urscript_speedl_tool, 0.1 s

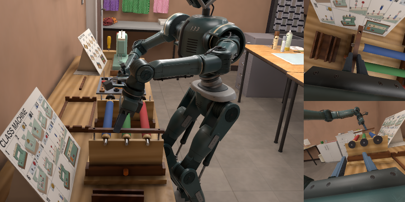R -78 509 1456, 26 -1 -97, -97 0 -26, 49. L -89 455 901, -35 94 -3, -9 0 100, 13. Base. Camera 651, 2 37 93, 100 -5 0

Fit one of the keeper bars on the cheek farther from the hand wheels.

speedl(in_tool([0.000, 0.000, 0.000, 0.00, 0.00, 0.00]), a=5) # right
rq_move(142) # right
speedl(in_tool([-0.002, -0.009, 0.004, 0.00, 0.00, 0.00]), a=5) # left
rq_move(255) # left
set_base([0.000, 0.000, 0.00])
